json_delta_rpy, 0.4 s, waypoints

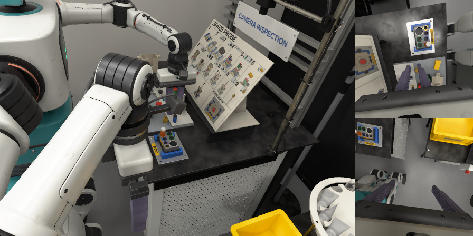R 230 -349 224, 0 0 -100, 0 -100 0, 128. L 474 40 96, 0 -1 -100, -100 1 0, 25. Base. Camera 179 -633 653, 33 70 -63, 93 -35 9

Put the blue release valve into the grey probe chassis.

{"right": {"position": {"x": 0.3, "y": 0.0, "z": -0.1}}, "left": {"position": {"x": 24.2, "y": 27.3, "z": -23.7}, "rotation": {"roll": 0.4, "pitch": -0.3, "yaw": -0.3}}, "base": {"forward": -0.1, "left": 0.0, "turn_left": 0.0}}
